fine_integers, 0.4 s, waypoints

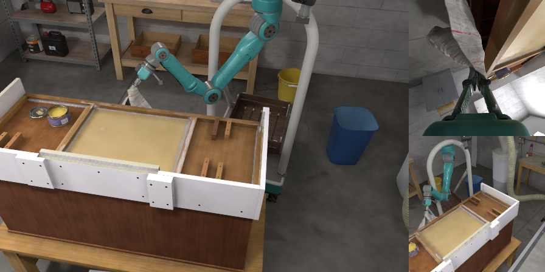R 762 -541 1039, 46 -49 -74, 89 25 39, 2. Camera 2028 219 2016, -72 -22 -66, -31 95 2
76228,-54067,103879,15764,18197,-921,159

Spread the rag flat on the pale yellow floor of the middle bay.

76243,-54047,103906,15765,18196,-929,0
